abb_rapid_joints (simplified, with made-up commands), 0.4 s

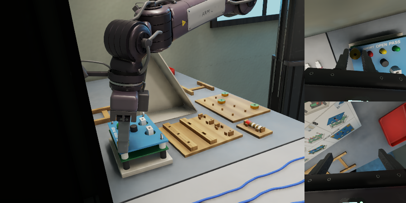R joints 0 -7 -9 106 -22 -108 30, 428 -112 212, 0 0 -100, 0 -100 0, 110. L joints 19 6 46 65 12 -74 -50, 459 535 80, 17 2 -99, 15 -99 0, 31. Torso joints 930. Base. Camera 334 938 322, 13 -93 -36, -99 -10 -9
T_ROB_R: MoveAbsJ [-0.2,-6.9,-9.2,106.4,-22.2,-108.5,30.4], v10, fine, tool0;
T_ROB_R: g_MoveTo 110.0;
T_ROB_L: MoveAbsJ [18.8,6.3,46.3,65.0,11.9,-74.4,-49.5], v10, fine, tool0;
T_ROB_L: g_MoveTo 30.8;
Set_torso [930.0];
Set_base [0.0,0.0,0.0];

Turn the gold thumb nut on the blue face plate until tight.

T_ROB_R: MoveAbsJ [-0.2,-6.9,-9.3,106.3,-22.2,-108.5,30.5], v10, fine, tool0;
T_ROB_L: MoveAbsJ [24.3,5.0,40.1,59.6,43.1,-66.3,-18.0], v80, fine, tool0;
